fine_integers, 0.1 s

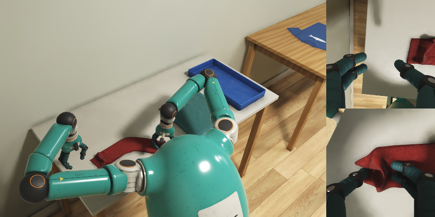R 312 -57 818, 4 4 -100, 65 76 6, 39, tips 0 -30 146, 12 26 146, -12 26 147. L 356 359 898, -1 -1 -100, 25 -97 0, 49, tips 0 34 146, 12 -33 146, -12 -32 147. Base. Camera -572 528 1976, 64 -41 -65, -51 -86 5
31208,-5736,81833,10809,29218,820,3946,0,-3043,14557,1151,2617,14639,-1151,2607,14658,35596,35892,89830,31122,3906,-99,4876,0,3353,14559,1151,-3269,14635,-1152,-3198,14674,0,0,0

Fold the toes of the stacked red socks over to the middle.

31482,-5490,81434,10807,29202,923,2054,0,-2555,14554,1152,2117,14639,-1151,2107,14658,35614,35861,89844,31123,3906,-104,4879,0,3331,14557,1152,-3277,14628,-1151,-3230,14679,-2,13,1
